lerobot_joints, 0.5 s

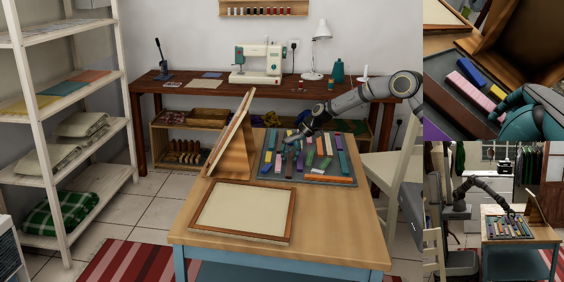R joints 46 43 16 85 33 30 -60, 539 -227 29, 3 14 -99, 100 -1 3, 17, tips 13 18 104, 13 60 105, 5 36 63. Torso joints 469. Base. Camera 536 1145 702, 21 -89 -40, -98 -21 -3
{"j1.pos": 46.2, "j2.pos": 43.4, "j3.pos": 16.3, "j4.pos": 85.0, "j5.pos": 33.4, "j6.pos": 29.6, "j7.pos": -59.6, "grip.pos": 21, "thumb_x.pos": 12.7, "thumb_y.pos": 18.4, "thumb_z.pos": 104.2, "index_x.pos": 13.0, "index_y.pos": 60.1, "index_z.pos": 104.9, "middle_x.pos": 5.4, "middle_y.pos": 36.4, "middle_z.pos": 62.7, "t1.pos": 468.5, "forward.pos": 0.0, "left.pos": 0.0, "turn_left.pos": 0.0}

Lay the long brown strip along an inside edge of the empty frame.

{"j1.pos": 46.4, "j2.pos": 44.4, "j3.pos": 16.6, "j4.pos": 85.0, "j5.pos": 33.7, "j6.pos": 28.6, "j7.pos": -60.5, "grip.pos": 15, "thumb_x.pos": 12.7, "thumb_y.pos": 23.4, "thumb_z.pos": 104.2, "index_x.pos": 13.0, "index_y.pos": 57.0, "index_z.pos": 105.0, "middle_x.pos": 5.4, "middle_y.pos": 37.1, "middle_z.pos": 62.1, "t1.pos": 468.6, "forward.pos": 0.1, "left.pos": -0.1, "turn_left.pos": 0.0}
